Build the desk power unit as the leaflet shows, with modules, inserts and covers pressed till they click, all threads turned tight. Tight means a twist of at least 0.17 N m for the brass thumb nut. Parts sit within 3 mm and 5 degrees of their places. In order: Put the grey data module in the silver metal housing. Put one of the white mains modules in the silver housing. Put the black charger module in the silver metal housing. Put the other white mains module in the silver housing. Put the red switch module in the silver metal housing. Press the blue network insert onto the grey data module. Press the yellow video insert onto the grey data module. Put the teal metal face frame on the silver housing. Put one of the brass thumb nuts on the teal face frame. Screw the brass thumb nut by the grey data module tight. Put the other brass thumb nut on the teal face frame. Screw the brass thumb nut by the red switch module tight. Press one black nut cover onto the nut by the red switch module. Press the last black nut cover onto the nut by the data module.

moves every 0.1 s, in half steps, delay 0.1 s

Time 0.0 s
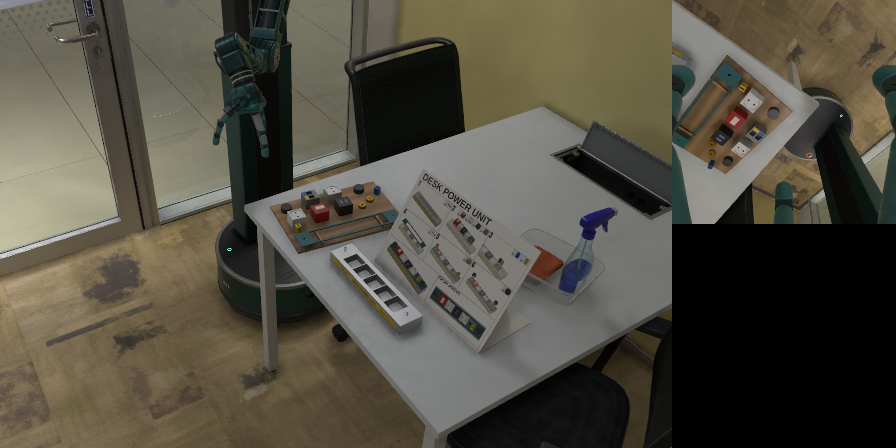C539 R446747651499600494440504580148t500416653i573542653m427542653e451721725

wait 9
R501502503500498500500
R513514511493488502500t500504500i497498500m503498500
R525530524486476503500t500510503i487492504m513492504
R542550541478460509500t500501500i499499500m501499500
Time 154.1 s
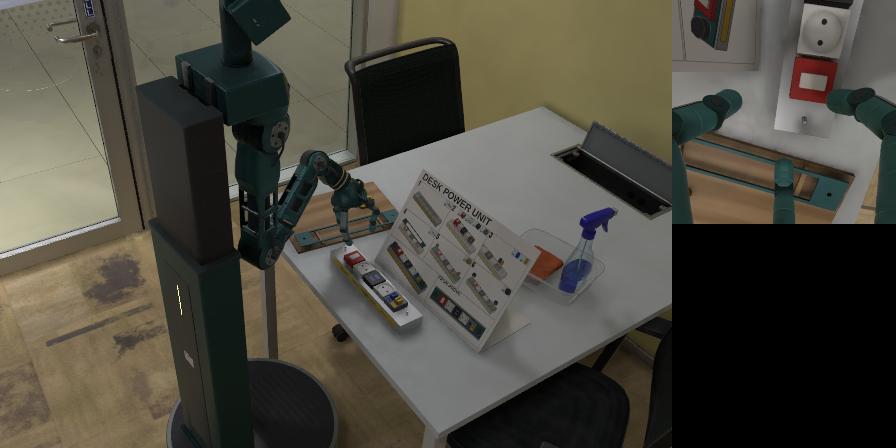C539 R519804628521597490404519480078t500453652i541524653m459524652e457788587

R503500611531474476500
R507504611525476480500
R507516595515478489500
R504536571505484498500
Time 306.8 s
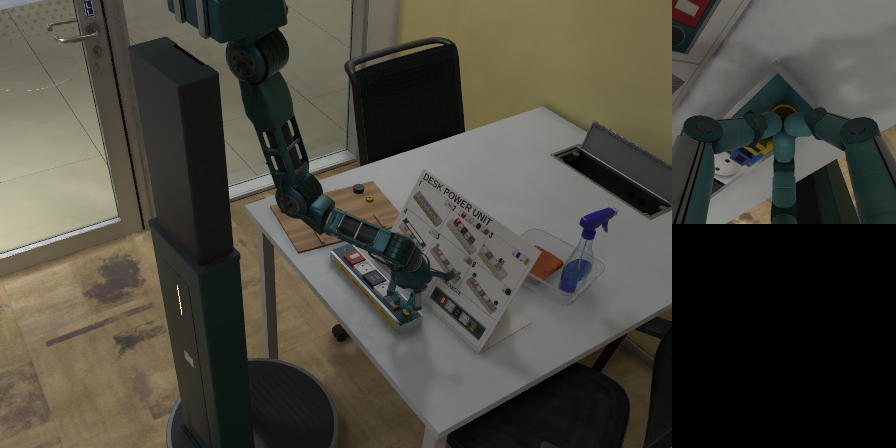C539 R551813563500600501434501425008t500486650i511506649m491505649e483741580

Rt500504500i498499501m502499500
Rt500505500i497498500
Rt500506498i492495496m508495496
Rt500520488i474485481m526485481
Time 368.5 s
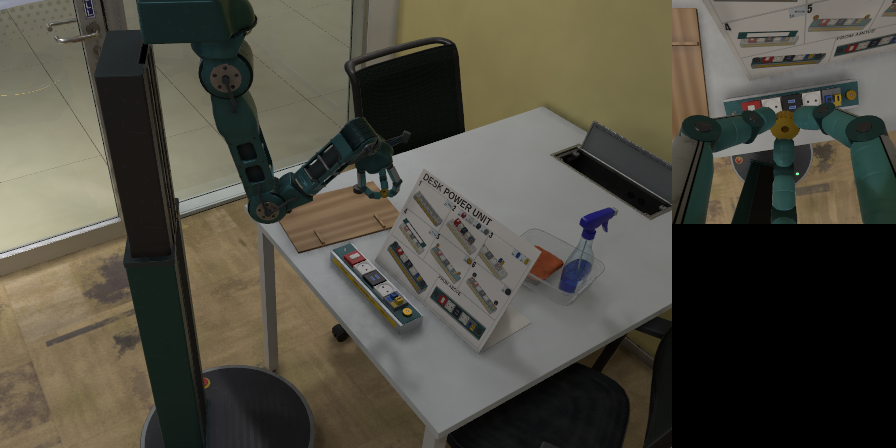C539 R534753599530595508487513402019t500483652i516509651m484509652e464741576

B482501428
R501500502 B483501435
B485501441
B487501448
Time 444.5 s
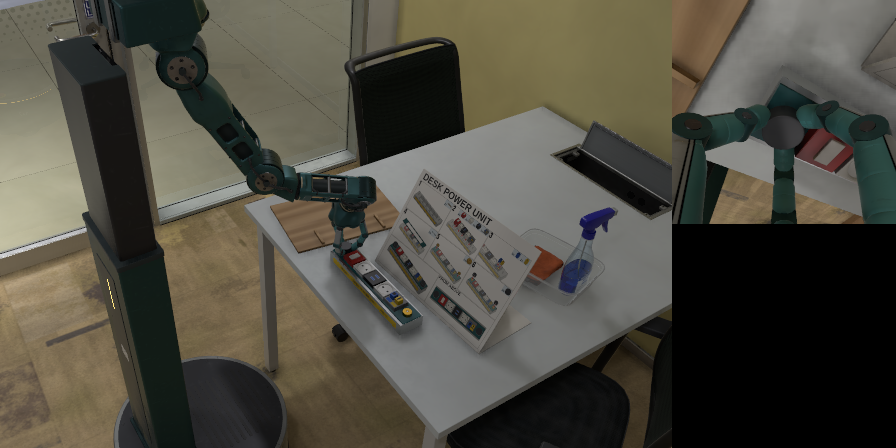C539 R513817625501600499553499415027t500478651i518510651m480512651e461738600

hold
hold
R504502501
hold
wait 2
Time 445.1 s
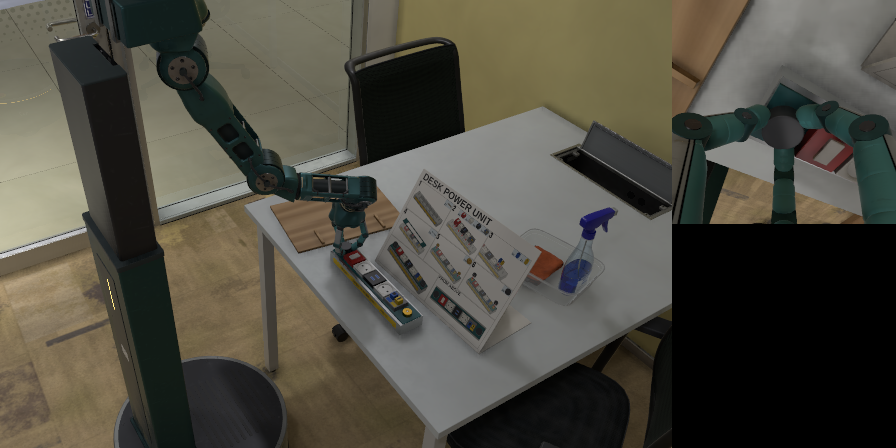C539 R513817625500600499553499415027t500478651i518510651m479512651e461738600

R500500500500500500500
hold
hold
hold
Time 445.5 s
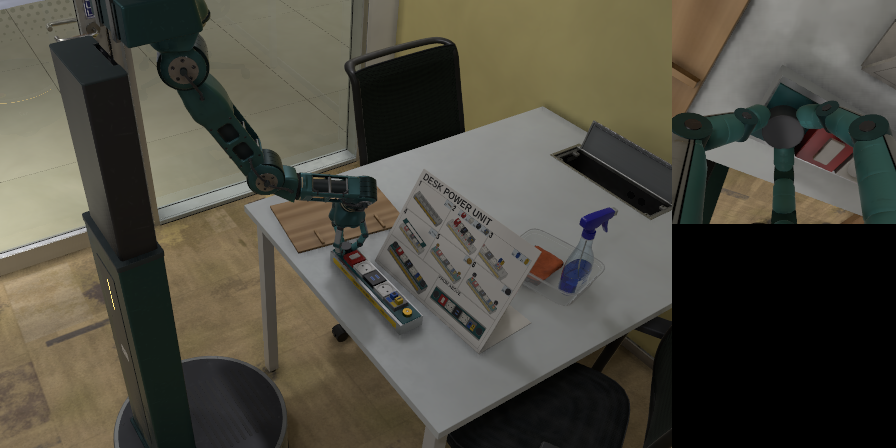C539 R513817625500600499553499415027t500478651i518510651m480512651e461738600

hold
R500500500
hold
hold
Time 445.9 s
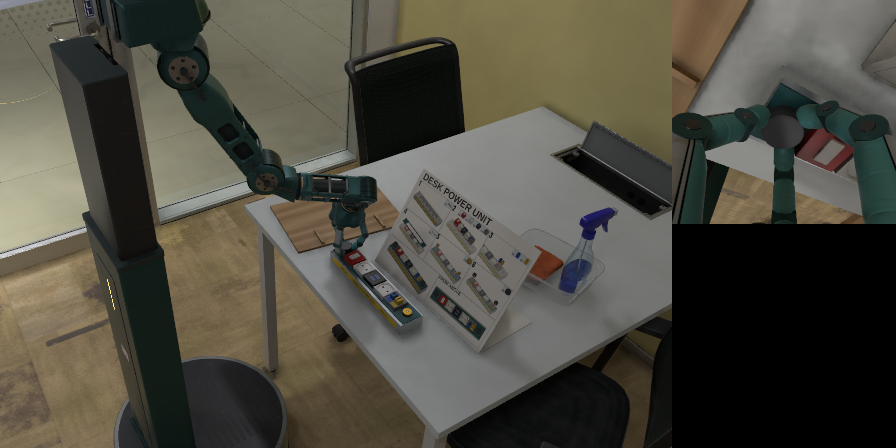C539 R513817625500600499553499415027t500478651i518510651m480512651e461738600

hold
Rt500516492i479488487m522487488
Rt500503499i496498499m504498499
Rt500499500i501500500m499500500
Rt500499500
Rt500499500i501501500m499501500
Rt500498500i501501500m499501500
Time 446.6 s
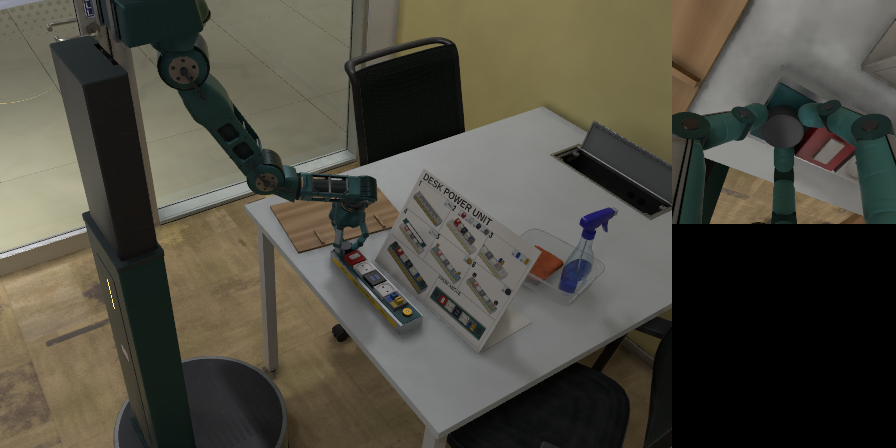C539 R513817625500600499553499415032t500476651i520512652m477513652e461738600

Ri502501500m498501500
hold
Ri502501500
Rt500498500i503502500
hold
R500496500t500498501
R499484502501500498500t500498501i502501501m499500501
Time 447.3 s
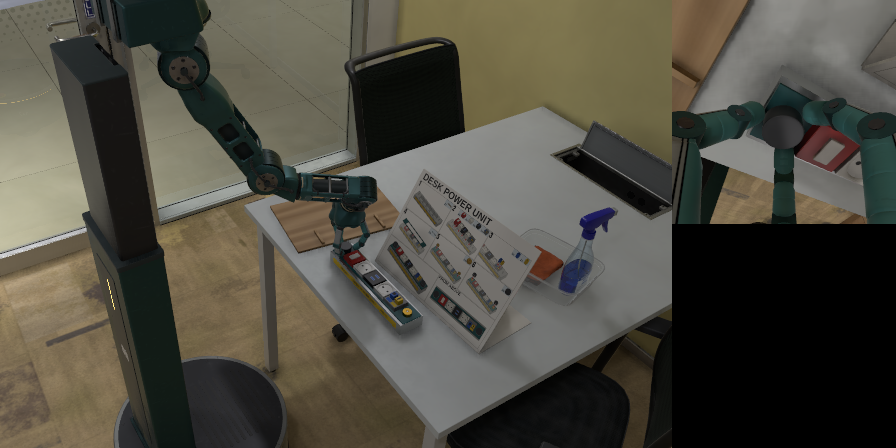C539 R513817625500600499553499415038t500473651i524514652m476514652e461738600

R499458504503496497500
R498442508504486493500t500496500i504502500m497502500
R495442515507468483500
R492454525508452473500
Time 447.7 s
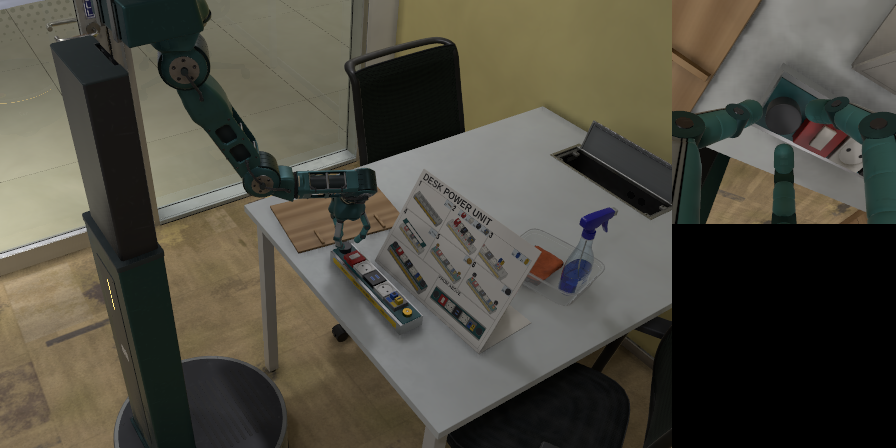C539 R513809626503600501557499418043t500470652i526515653m475515653e458740599

R490466532509440465500
R490476539509432459500
R490478539508430454500
R490478539505432451500
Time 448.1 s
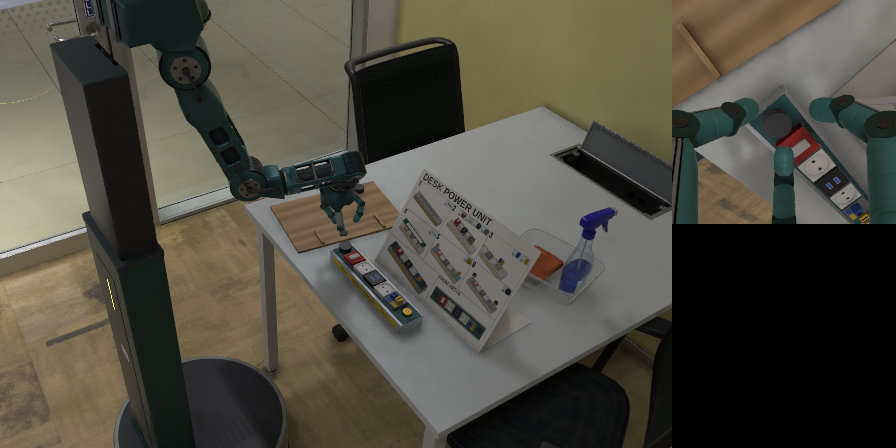C539 R512801633525596513584486447048t500468652i528516652m472516652e449744599

R490478539498434451500
R490478541494432452500
R491476543489432453500
R493474544485432454500
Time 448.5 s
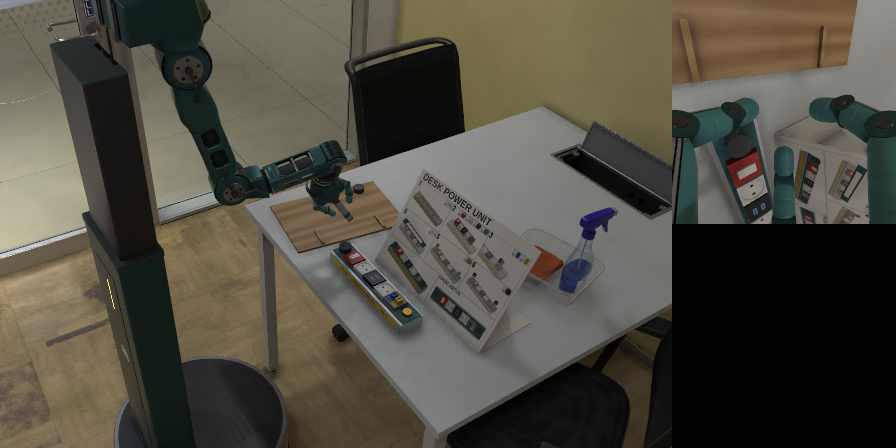C539 R510796642546583531589455492048t500468652i528516652m472516652e439746599

R492474546478432456500
R492472548473432460500
R491472550466432467500
R493470550463432472500
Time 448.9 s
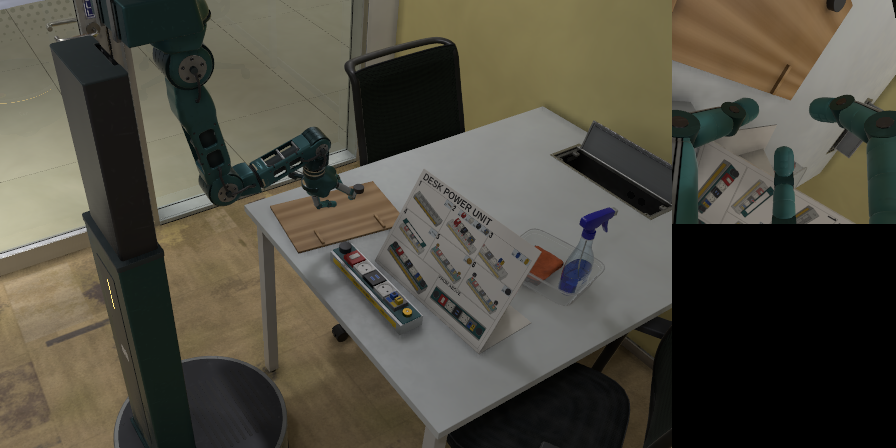C539 R509790652551573545561432540048t500468652i528516652m472516652e434747600

R495470551459432477500
R495470551455432482500
R495470551454430488500
R495470551455430490500
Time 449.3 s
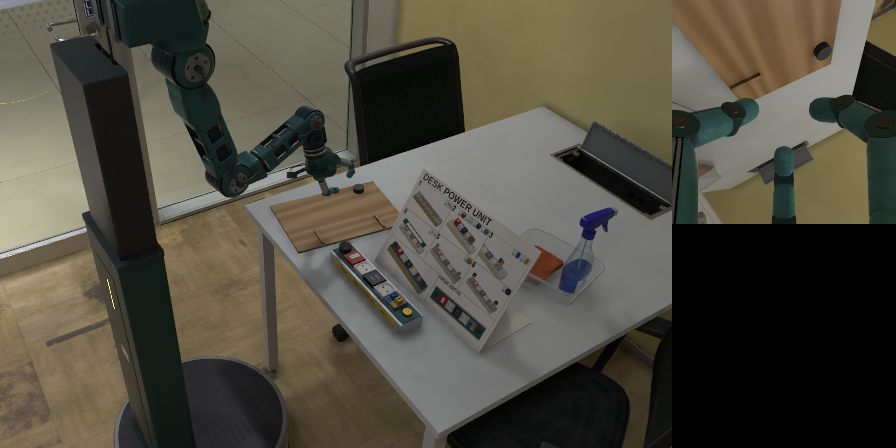C539 R507784663541578546518443580048t500468652i528516652m472516652e439745607

R495472549459430490500
R499472550462428486500
R509472551469428478500
R519472554476428470500
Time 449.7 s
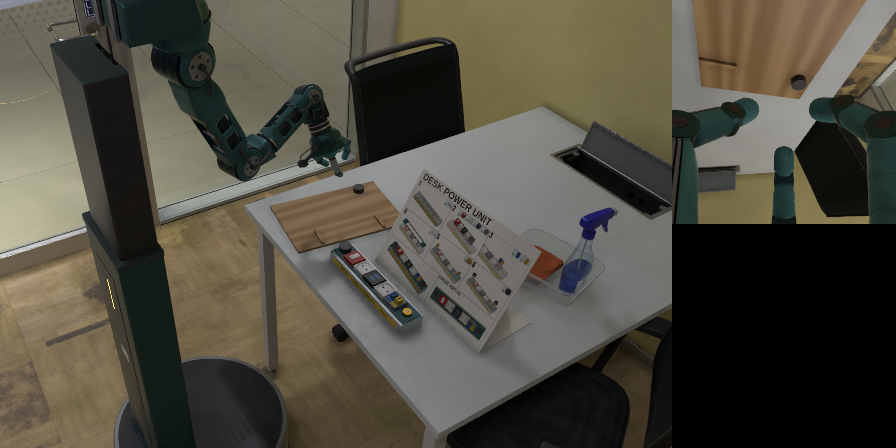C539 R506778673526589538468471590048t500468652i528516652m472516652e444741619

R527474556482428463500
R530474558482428463500
R532474558479428466500
R534474561473428473500
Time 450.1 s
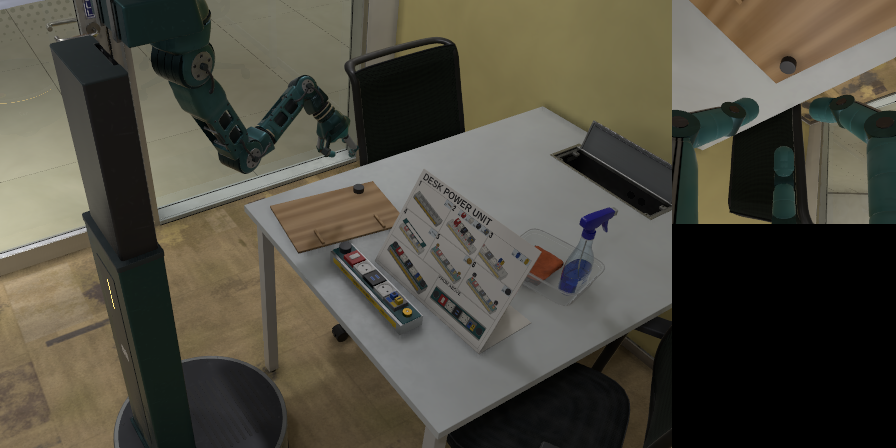C539 R511772685528589537422498563048t500468652i528516652m472516652e444739623

R536474559466428481500
R538474560461428490500
R539476558458430500500
R535476555460434507500
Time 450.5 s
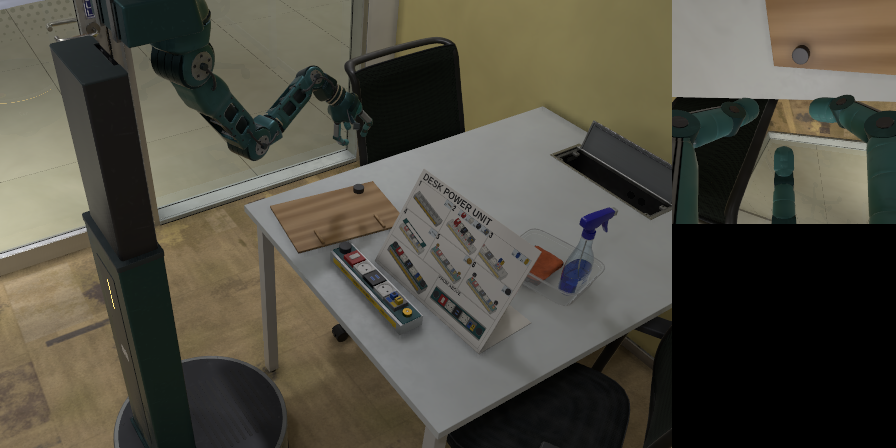C539 R518767697522593528403519512048t500468652i528516652m472516652e450733632

R533478550462438514500
R526480537467450517500
R514486521476470518500
R504492508486488512500
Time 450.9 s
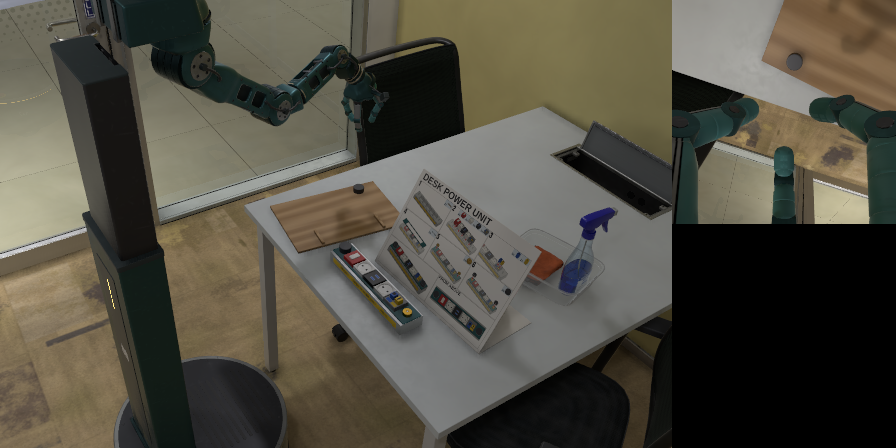C539 R525763707506600507407508465048t500468652i528516652m472516652e464715646

R499496502494496506500
hold
hold
hold
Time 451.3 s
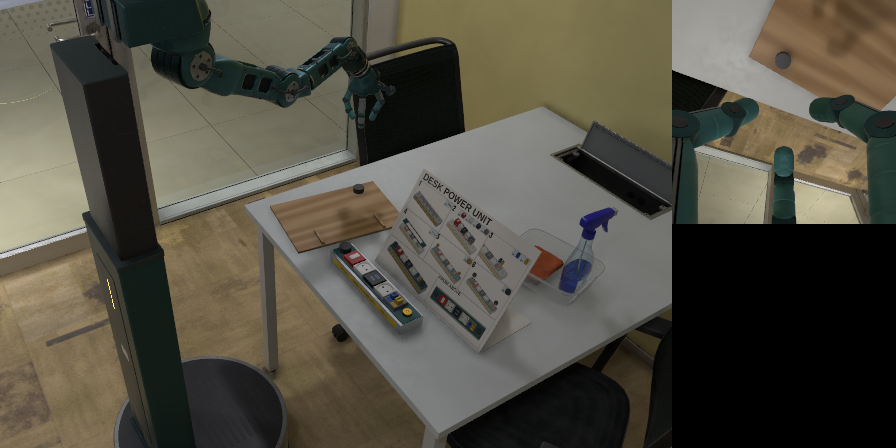C539 R525762708500600500409500459048t500468652i528516652m472516652e468707650

R502502501
R500508500e501510498
R500518500e501522498
R500530500e501532498
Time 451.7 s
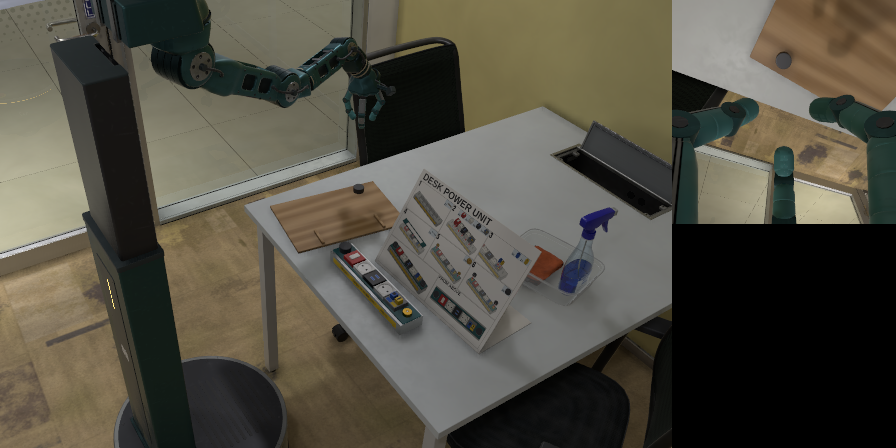C539 R525763708500600500409500459048t500468652i528516652m472516652e468707649

R500538500e500540500
R500548500e501546498
R500556500e501548498
R500556500e500546500
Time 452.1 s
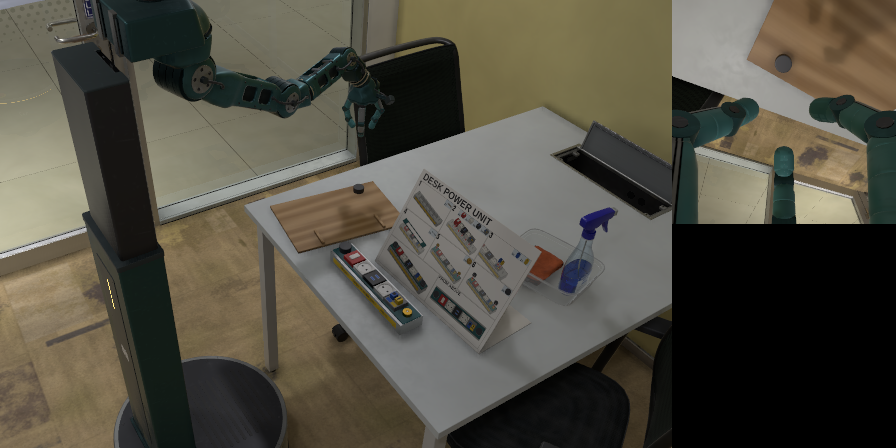C539 R525771708500600500409500459048t500468652i528516652m472516652e467716649

R500548500e500546500
R500546500e500546500
R500546500e500546500
R500546500e500546500
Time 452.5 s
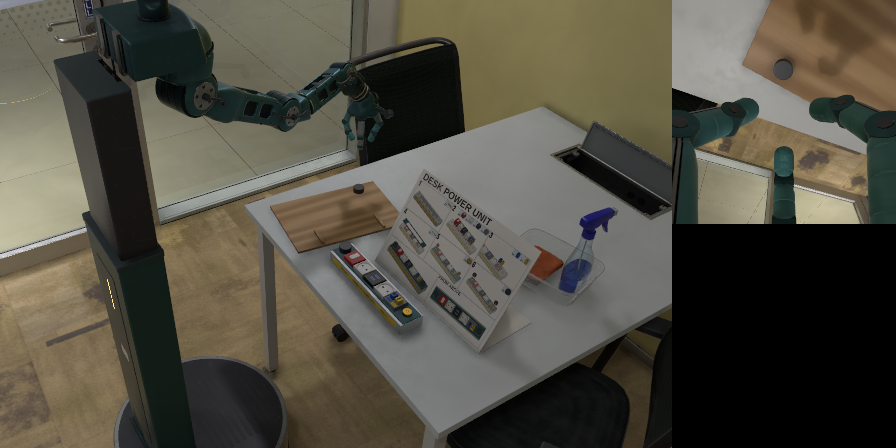C539 R525782708500600500409500459048t500468652i528516652m472516652e467725649

R500544500e500546500
R500544500e500546500
R500544500e500546500
R500546500e500546500
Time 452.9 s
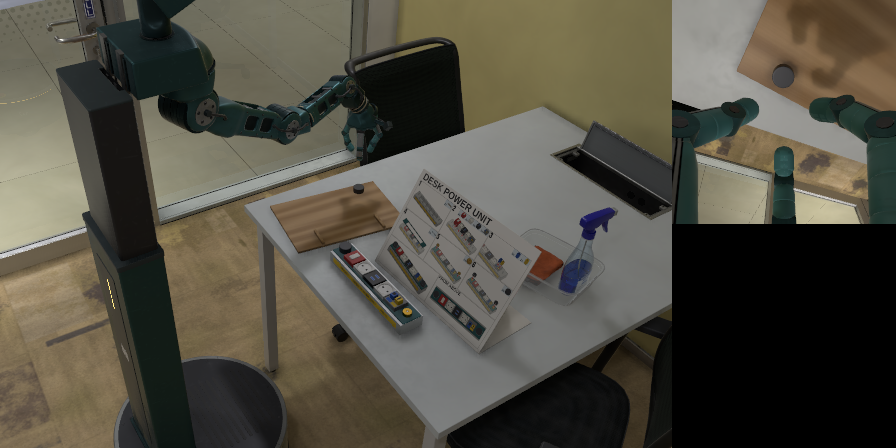C539 R525792708500600500409500459048t500468652i528516652m472516652e467735649

R500544500e500546500
R500544500e500546500
R500546500e501546498
R500546500e501546498
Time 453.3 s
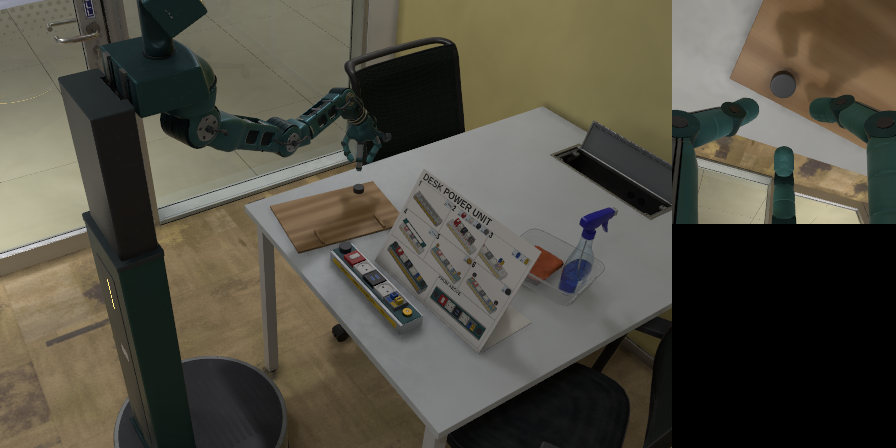C539 R525801708500600500409500459048t500468652i528516652m472516652e467745649

R500544500e500546500
R500542500e500546500
R500536500e500546500
R500524500e500536500
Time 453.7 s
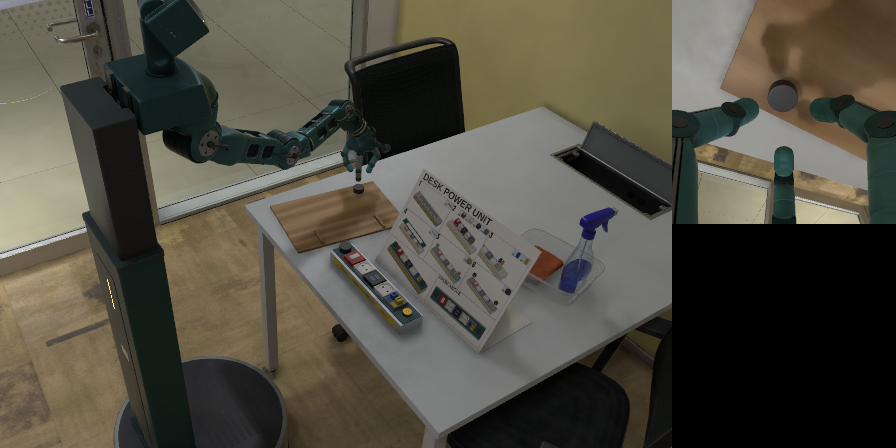C539 R525811708500600500409500459048t500468652i528516652m472516652e467755649

R500514500
hold
hold
hold
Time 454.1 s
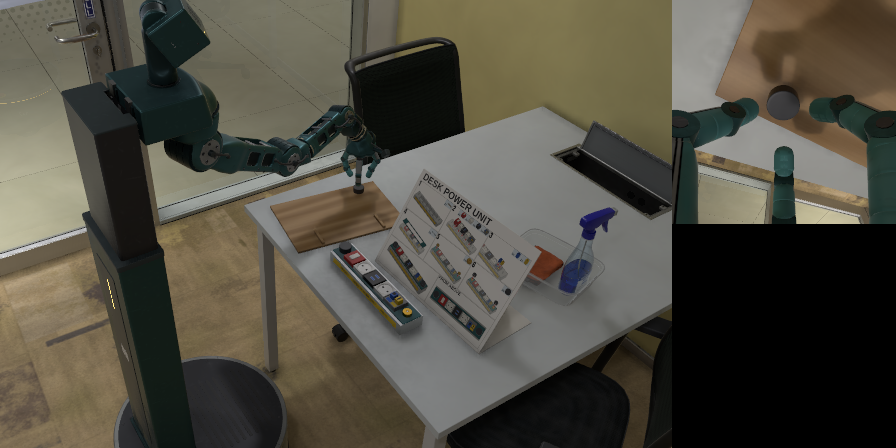C539 R525814708500600500409500459048t500468652i528516652m472516652e468759649

hold
R500508500
R500516500
R502528501500502500500
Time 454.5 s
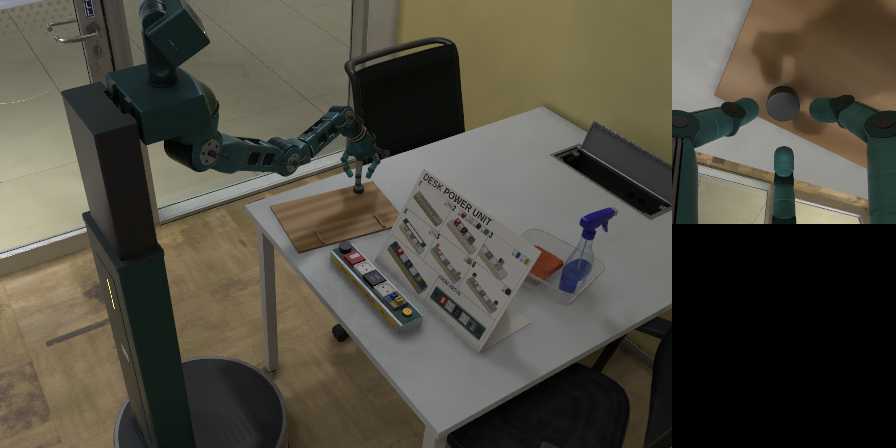C539 R525815708500600500409500459048t500468652i528516652m472516652e468759649

R502534501
R500534500
R500528500
R500520500
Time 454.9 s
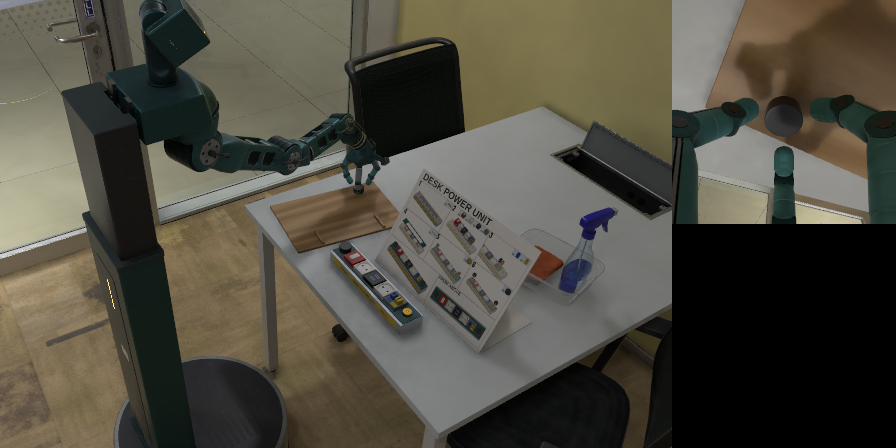C539 R525822708500600500408500460048t500468652i528516652m472516652e468759650

R500512500
hold
R500502500
Rt500502500i498499500m502499500
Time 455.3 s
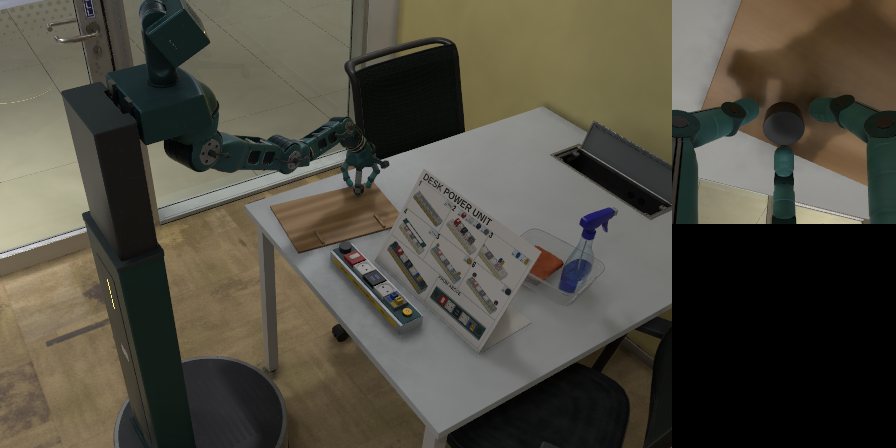C539 R525824708500600500408500460048t500468652i528516652m472516652e468758650

Rt500504500i496498500m504498500
Rt500504500
Rt500504500i496498500m503498500
Rt500504500i496498500m503498500
Rt500504500m503498500
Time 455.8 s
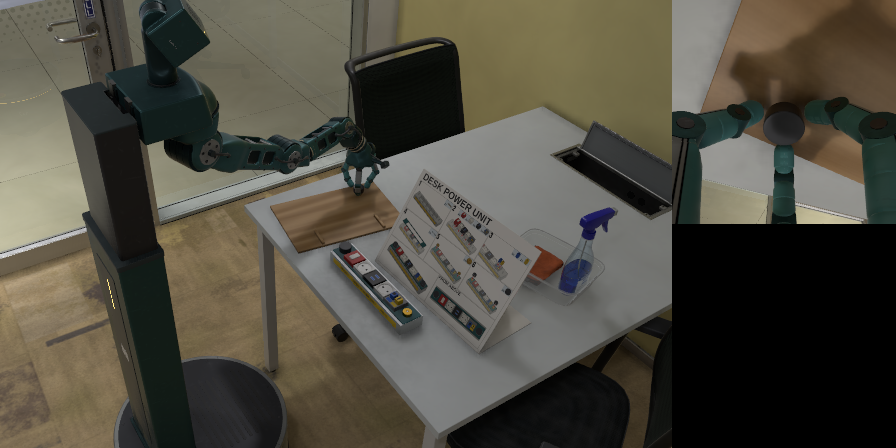C539 R525824708500600500408500460038t500473652i524514652m476514652e468758650

Rt500504500i496498500m503498500
Rt500504500i496498500m504498500
Rt500499500i499499500m499500500
Rt500507497i491495496m509495496
Rt500515493i481489490m519489490
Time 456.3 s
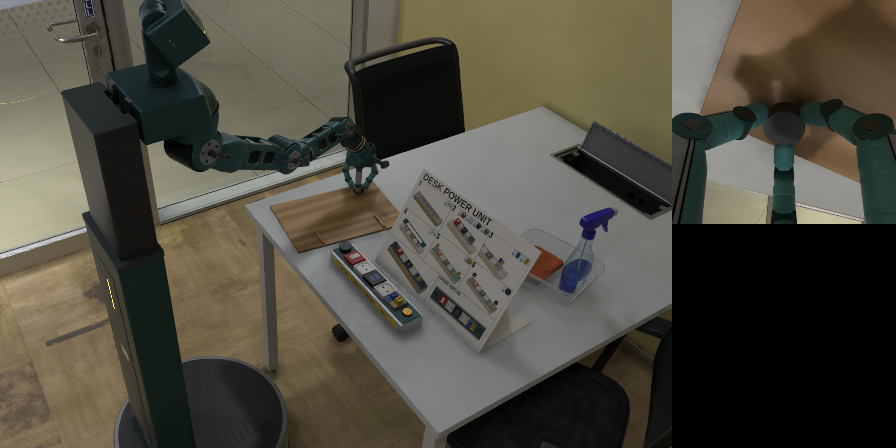C539 R525824708500600500408500460032t500476653i521512653m478512653e468758650

Rt500522489i475485484m526485484
Rt500520490i476486485
hold
Rm524486486
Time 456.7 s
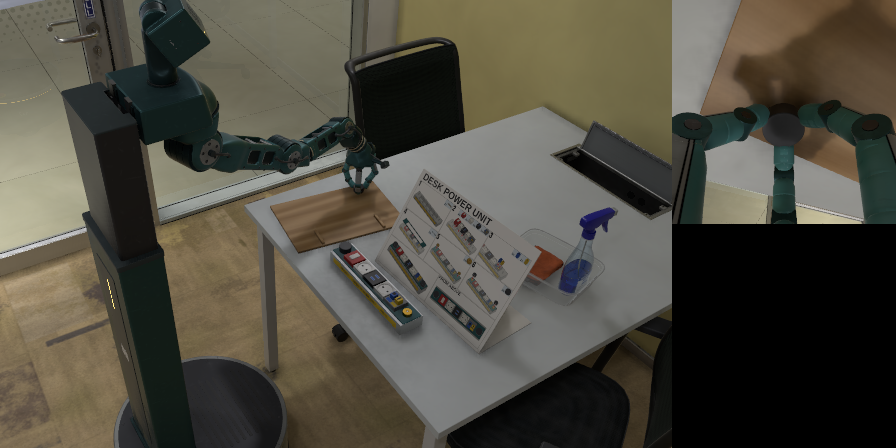C539 R525824708500600500408500460028t500478651i519511651m480511651e468758650

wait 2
R500494500
R500484500
R500464500
R501448496
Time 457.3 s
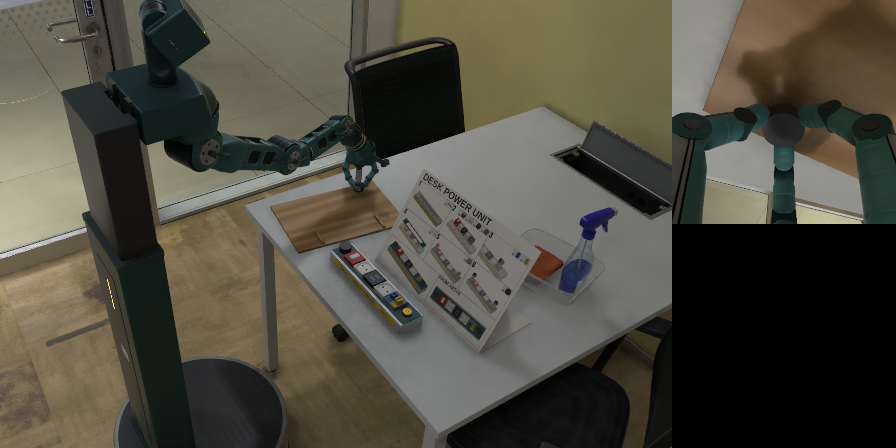C539 R525822708500600500408500460028t500478651i519511651m480511651e468758650

R500440485501504496500
R497444470504506493500
R491456447507510485500
R488468429508516480500
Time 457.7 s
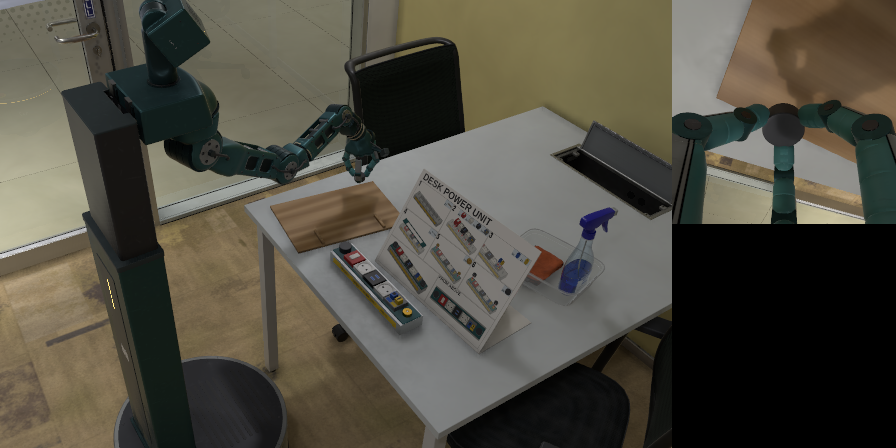C539 R525810704504600503407505463028t500478651i519511651m480511651e466764647

R484474409510522476500
R484472397513524473500
R483468386511526472500
R481466379508528473500
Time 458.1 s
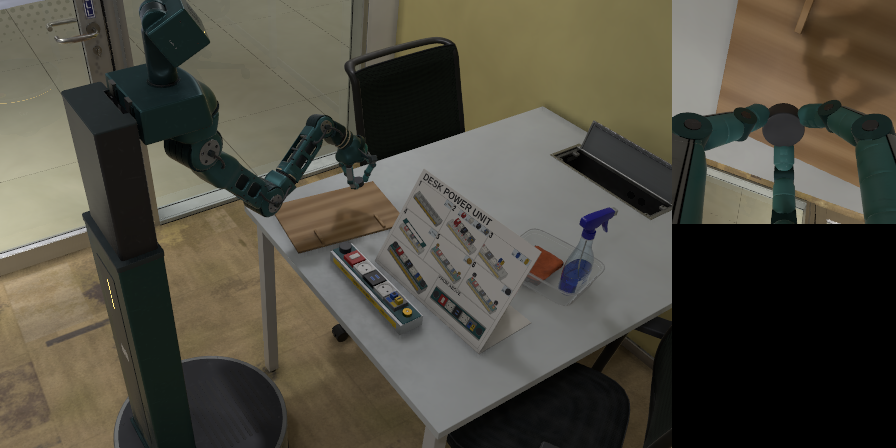C539 R522804685524597510406526478028t500478651i519511651m480511651e456782633

R481464379503528478500
R483464380496530484500
R487464381492530491500
R487466381488528498500
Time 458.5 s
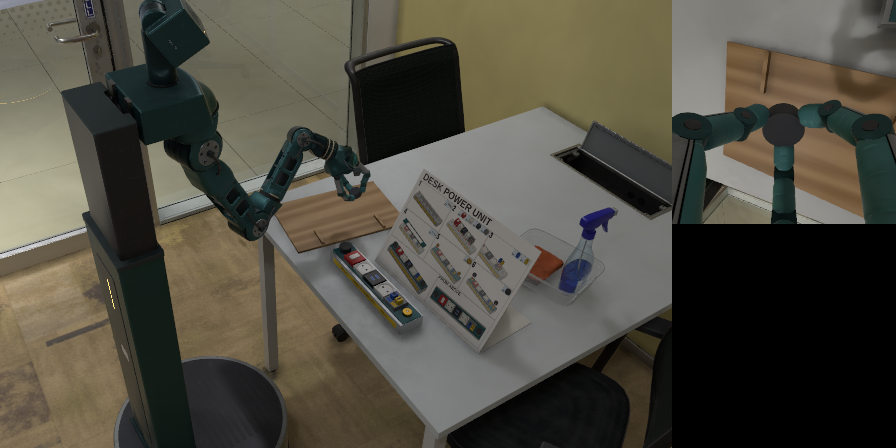C539 R519795659540592505408540498028t500478651i519511651m480511651e447792620

R487466381484528505500
R488466381482528511500
R496470384487528509500
R506478385495528503500m523485486
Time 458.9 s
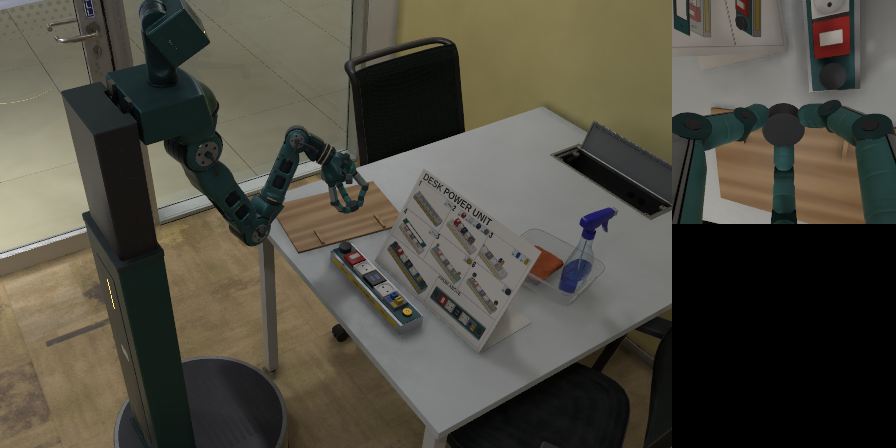C539 R516788634535593488408537513028t500478651i519511651m480511651e448793616

R524494388507530492500m523485486
R542508392517534478500m523485486
R553516395521534473500m523485486
R558518399522534475500m523485486
